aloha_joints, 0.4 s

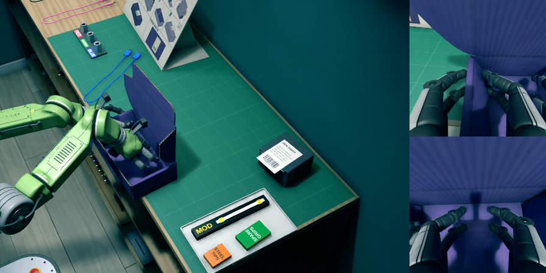R joints -23 -19 67 54 14 -87 137, 580 -32 828, 53 2 -85, 4 -100 0, 40, tips 19 -28 147, 18 28 146, -18 29 147, -18 -29 147. L joints -17 -41 73 63 -5 -58 132, 576 116 838, 77 5 -64, 5 -100 -1, 24, tips 19 13 147, 18 -27 147, -18 -26 147, -18 25 147. Torso joints 665. Base. Camera 204 -1009 2033, 35 58 -73, 86 -51 0
[-0.298, -0.711, 1.280, 1.105, -0.095, -1.006, 2.301, 0.19, 0.019, 0.013, 0.147, 0.018, -0.027, 0.147, -0.018, -0.026, 0.147, -0.018, 0.025, 0.147, -0.408, -0.324, 1.175, 0.942, 0.245, -1.513, 2.385, 0.32, 0.019, -0.028, 0.147, 0.018, 0.028, 0.146, -0.018, 0.029, 0.147, -0.018, -0.029, 0.147, 0.665, 0.000, 0.000, 0.000]

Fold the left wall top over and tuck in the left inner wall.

[-0.213, -0.741, 1.283, 1.125, 0.063, -0.922, 2.200, 0.00, 0.019, -0.002, 0.139, 0.018, -0.004, 0.138, -0.018, -0.003, 0.138, -0.018, 0.003, 0.138, -0.406, -0.319, 1.148, 0.930, 0.236, -1.480, 2.377, 0.32, 0.019, -0.028, 0.147, 0.018, 0.028, 0.146, -0.018, 0.023, 0.147, -0.018, -0.025, 0.147, 0.664, 0.000, 0.000, 0.000]
